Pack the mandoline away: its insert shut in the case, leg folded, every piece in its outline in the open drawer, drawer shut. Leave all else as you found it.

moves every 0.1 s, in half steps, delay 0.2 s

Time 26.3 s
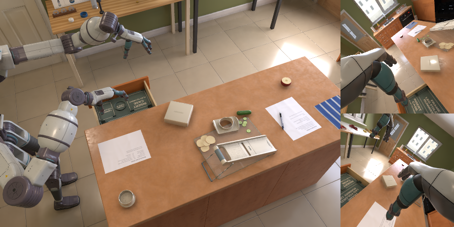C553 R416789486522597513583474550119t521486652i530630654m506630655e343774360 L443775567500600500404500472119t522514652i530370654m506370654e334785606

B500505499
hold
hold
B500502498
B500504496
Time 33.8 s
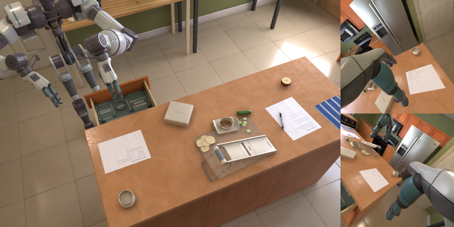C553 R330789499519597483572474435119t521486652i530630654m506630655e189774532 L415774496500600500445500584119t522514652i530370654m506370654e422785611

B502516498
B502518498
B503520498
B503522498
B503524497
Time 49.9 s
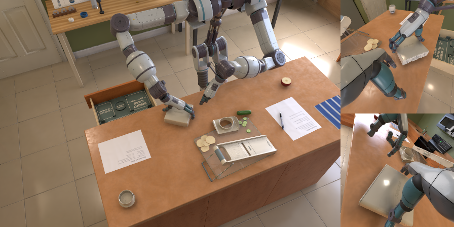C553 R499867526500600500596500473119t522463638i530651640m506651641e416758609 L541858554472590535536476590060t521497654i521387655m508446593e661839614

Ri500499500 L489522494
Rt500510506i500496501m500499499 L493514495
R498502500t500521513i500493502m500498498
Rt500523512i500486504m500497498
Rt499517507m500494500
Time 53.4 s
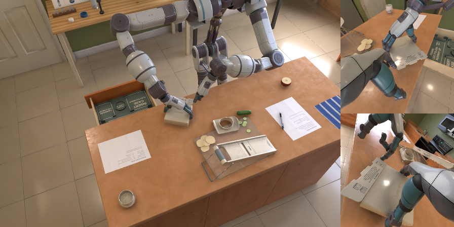C553 R499867526500600499597500475119t521471643i530643646m506642648e416758609 L530858560472590534534476591058t521497654i521391655m508446593e657836610

Li503493500
L502498498i503492500
L515500495i503492500
L529500491i503493500
L537500490
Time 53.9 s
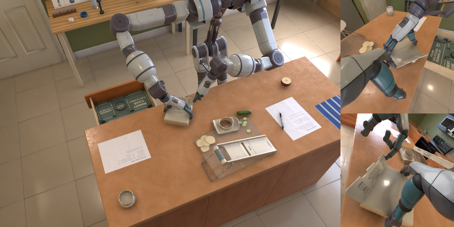C553 R499867526500600500597500475119t522470643i530642646m506642648e416758609 L531854558472590534534476591061t521497654i522387655m508446593e656834608

Rt498513504 L533500490i498502500
Li497504500
hold
Rt495512504i501476507m501483503 Li499502500
L500502500
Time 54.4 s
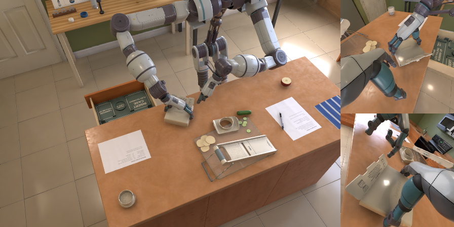C553 R500867526500600500596500473119t526471643i529643646m505641649e416757609 L537854556472590534535476590061t521497654i522385655m508446593e661834610

Li500501500
Rt494512505i500476508
hold
Rt494513504i500474508m501483504
hold
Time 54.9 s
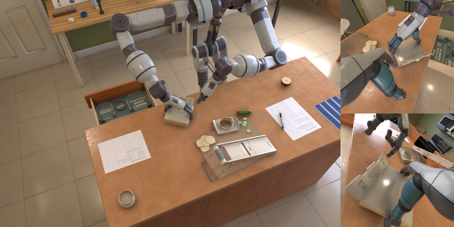C553 R500867526500600500596500473119t524470644i530642646m505641649e416757609 L537855556472590534535476590061t521497654i522387655m508446593e661834610

hold
R500500500t494513504i500476507m501482503
hold
hold
hold
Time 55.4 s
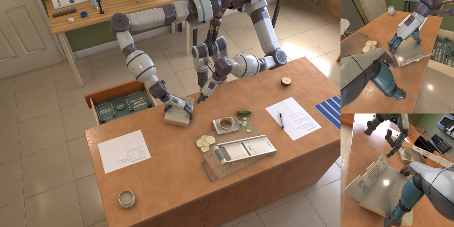C553 R500867526500600500596500473119t523471644i530642646m506641649e416757609 L537855556472590535535476590061t521497654i522387655m508446593e661834610

Rt497507503i500485505m500489502 L519484495
Rt499501500i500498501m500498500 L538468483498498500500t500503500i500497500
Rt500499500i499500500m500501500 L556464460492492499500t500504500i500496500
R502498500t498499499i499500500 L563476440487488498500
R500476500t500499499i500499500m500500499 L571486417482484499500
R501454496t500499499i500500499m500500499 L573494404475480498500
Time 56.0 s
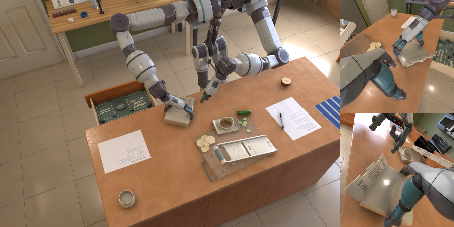C553 R499867526500600500596500473119t523470643i530645645m506644648e416757609 L543850552472590532533478592064t521500654i522384655m508446593e665831610

R508436486500504500500t497496497i500503497m500503496 L576498398471476499500e537492514
R522432472502508500500t499493495i500507494m500509492 L576500398471476499500e533494513
R539430445502516500500t500492492i500509492m500510490 L577500395471476499500e525498514
R557432419500522500500t501492492i500510491m500510491 L575502394471476499500e517502513
R565434406500526500500t500495494i500508492m500508492 L575502394471476499500e512504512
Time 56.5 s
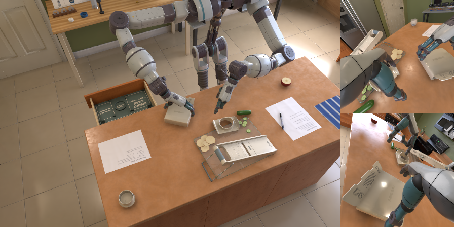C553 R501856524500600500596500470119t521465640i530647642m506647644e415755611 L561848528469595508517497599067t521502654i522383655m508446593e674829612

R567436403500528500500 L575502394471476499500e506508509
R567436405500528500500i500502498 L573500396471476499500e499510508
R569438405498528500500t500505505i500499502m500498503 L573500396471476499500e493512505
R570444403498528500500t500510509i500495505m500494506 L571502396471476497500e488514502
R572454398498530500500t500513510i500492508m500490509 L571504396471476497500e482518499
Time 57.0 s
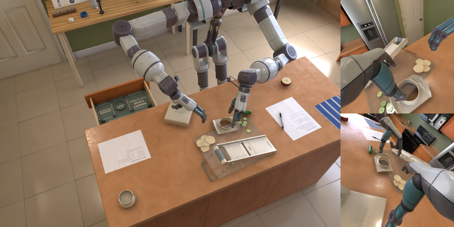C553 R517839502500600501587500450119t522457632i530658632m506659633e421764597 L580847500471594481497519598067t521502654i522383655m508446593e677829614

R575464394498530502500t500513509i500490509m500489509 L567502403471478499500e475516498
R577472393496532503500i500489509m500489509 L560502413473480499500e473516497
R577482393496532501500t500505503i500488509m500495504 L545502433480484499500e475512496
R577492393496532501500t500502501i500494504m500494504 L531504456486488498500
R577500393496532503500t500502501i500495503m500496503 L514500477
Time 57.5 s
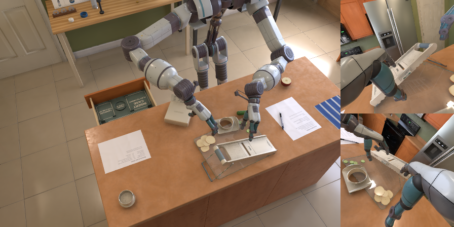C553 R534827476500600501571501429119t521473644i530647642m506646644e437776575 L598847474478587456480540589067t521501654i522383655m508446593e673831614

R577506393496530503500i500499501m500499501e604524419
R572510400496528503500t500498499i500494503m500497501e602516430
R564508410496526503500t500495497i500499500m500499500e593510441
R549506433496520501500t500501500
R533508454496514501500t500506502i500498501m500498500
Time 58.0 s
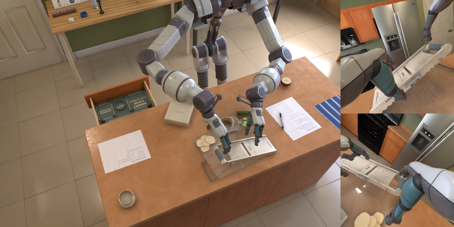C553 R553827450501600502549501413119t522476646i530639648m506641648e461783555 L602848467481584449476546585067t521501654i522383655m508446593e670833613

R516504477t500514505i499492503m500495501
Rt500517505i499488504m500494501
R498502500t500497499i500504498m499502500
hold
hold
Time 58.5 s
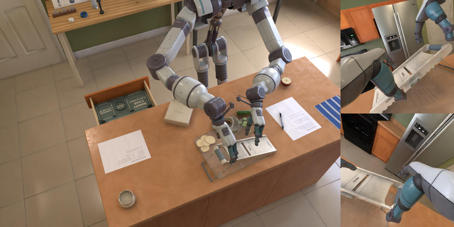C553 R561827439501600501539500408119t521486649i529631651m506636649e473784548 L602847467481584449476546585067t521501654i522383655m508446593e670833613

R501518496i500503499m500501500
R499536492
R498550490t500499500
R498548488 L500502498
R500542490 L497510492498500502500
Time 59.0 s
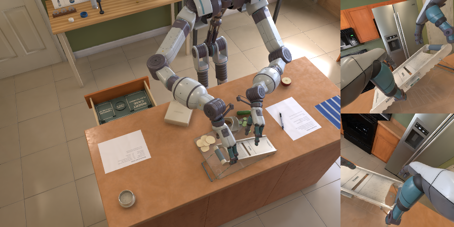C553 R561831439500600500539500408119t522477646i530639648m505640649e474786548 L602847468481584449475546585067t521501654i522383655m508446593e670833613

R499534492500498500500t500501501i500499501m500499501 L495522485
R499520496t500505503i500496503m500495503 L495532481
L492528477498500502500
Rt500505503i500494503m500495503 L492530479
Rt500501501i500494504m500495503 L493530481498498502500
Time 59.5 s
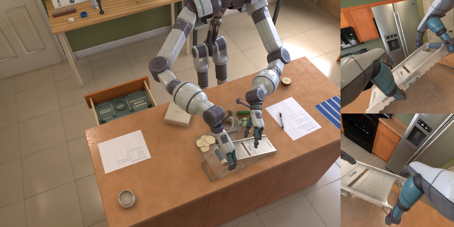C553 R560840436500600500540500408119t521478647i530638649m506638650e475789548 L601851465480584449475546585067t521501654i522383655m508446593e667834612

Rt500499499i500494503m500495503 L495526485
Rm500495502 L496524487e487502496
Ri500497501m500495500 L496520490498500500500
Ri500501500m500495500 L495514495
Rm500495500
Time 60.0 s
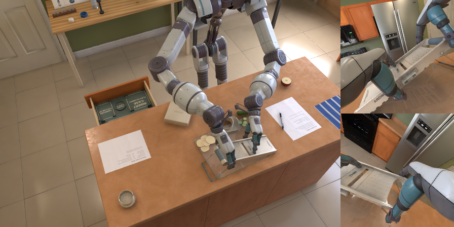C553 R560840437500600500540500408119t522480648i530631653m506630655e475789548 L600858460480583448474546585067t521501654i522383655m508446593e662835611

Rm500495500 L498510498
Rm500495500 Li500502500
Rm500495500 Li500503500
Rm500495500
Rm500495500 Li501504501
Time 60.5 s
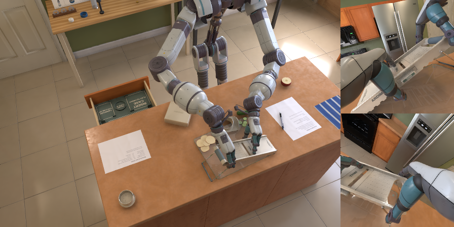C553 R560840437500600500540500408119t521479648i530632653m506622654e475789548 L599859460479582446473548584068t521501654i521381654m508446593e661836611

Ri500498501m500499500
Rt500507502i500494502m500498500
Rt500517504i500487503m500494500 Li501505501
Rt500527506i500481505m500490500 L497510496
Rt500526505i499480505m500491500 L496514499
L492516501506502501500i501505502
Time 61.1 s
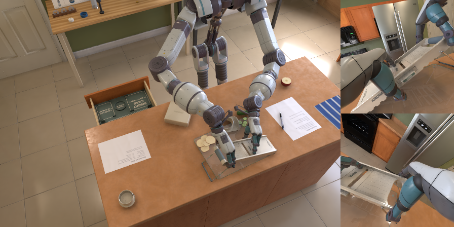C553 R561840436500600500540500408119t522484649i530629654m506617654e476789548 L599859460480582446473548583068t521502654i521381654m508446593e661836611

L493514505508502501500i501506502
Rm500491500 L493510507513504502500
L493506509514504502500i501510502
L493502509516506501500i501513502
L493496509521506503500i501514502
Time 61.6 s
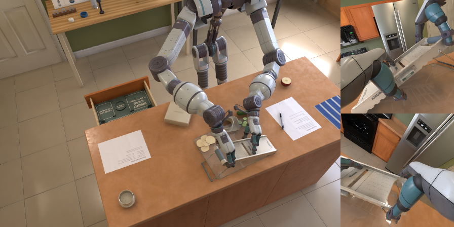C553 R561840437500600500540500408116t521486650i530628654m506617655e476789548 L599859461479583448474547584070t521502654i521376654m508446593e661836612

L497494509523508502500i502515502
L497492509523508502500i502515502
L496494513523508502500i502513502e521460482
L493496519521508503500i502512502e520468486
L492496522517506503500t500499500i500507501e517478493
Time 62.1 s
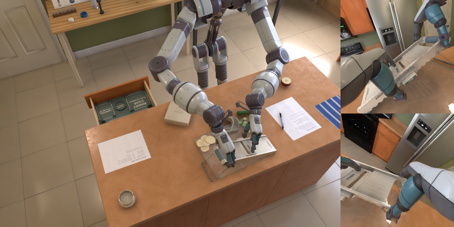C553 R560840437500600500540500408117t522486651i530629654m506618655e475789548 L598857464476588459477535591067t521502654i521382654m508446593e665830609

L494494521513504502500t500497500i500503500
Rt500523503 L496484515508506499500
L504468510503510493500t500497500i500501500
L501454504493520483500t500499500i500501500
L492458501482538467500t500494500i500507500m500500497
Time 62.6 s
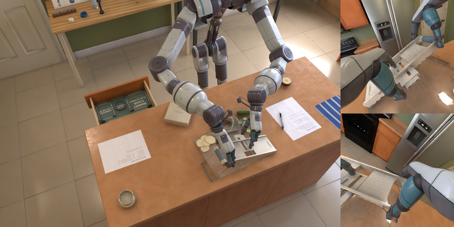C553 R560839437500600501540501408118t522486651i530630654m506619655e475789548 L597854469474591469480526594062t521499654i522387655m508446593e669826607

L480468499471554452500t500500499i500499500m500501500e539444489
Rt498522502m501488499 L473468499466564443500t500498500i500502500m500500499e542428487
L472478505464566441500t500502500i500496500m500500502e545424488
L469496520464568441500e546426494
L471518533464566443500i500497500m500500501e544432498
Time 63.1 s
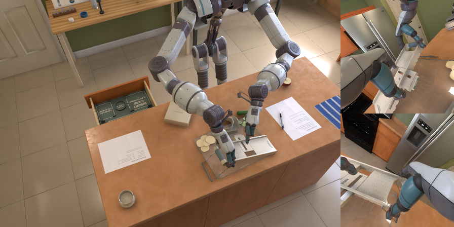C553 R560839437500600501540500408117t523487651i530630653m506619655e475789548 L595844470491591459523542588058t521496653i521389655m508446592e677814605

L472526537469560449500
Rt496519502m500486499 L479526532475548460500
L484522523483536471500
L491518516491524481500
hold
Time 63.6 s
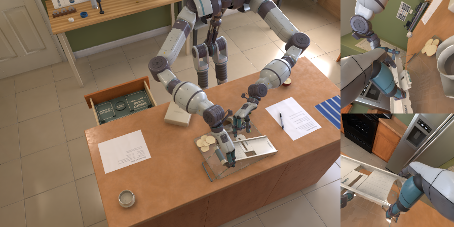C553 R560839437500600501540500408117t523488652i530631653m506620655e475789548 L588845476503575434580538547060t521497654i521387655m508446593e686798604

L498506500
Rt495520502i500477505
hold
hold
hold
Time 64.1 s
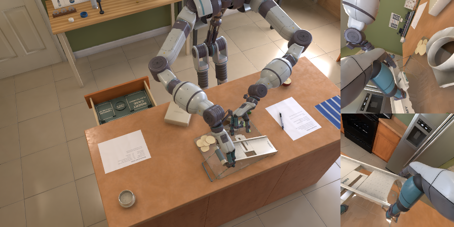C553 R560839437500600501540500408117t523488652i530630653m505620655e475789548 L587847478502572431587533537060t521497654i521387655m508446593e688794603

hold
L499504496
Rt494518502m501485500
hold
hold
L500512488
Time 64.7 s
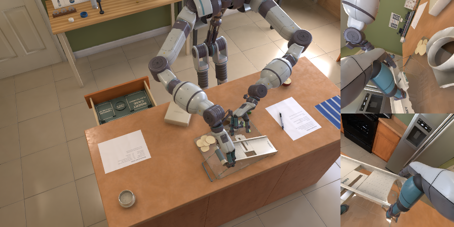C553 R560839437500600501540500408116t522488652i530628654m506620655e475789548 L587847478502572431587533537060t521497654i521387655m508446593e687793603

L499520480
L498528474
L498526474500502498500
L498524478
L501518482
L500514488
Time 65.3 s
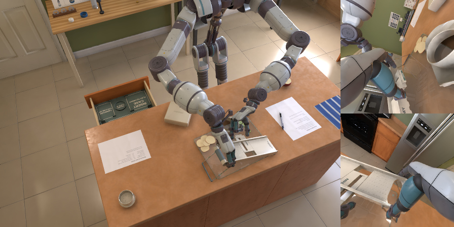C553 R560839437500600500539500408115t522488652i530628654m506620655e475789548 L586852474502572431587532537060t521497654i521387655m508446593e684794601

hold
hold
hold
Lt500496500i500503500
hold
Li500503500
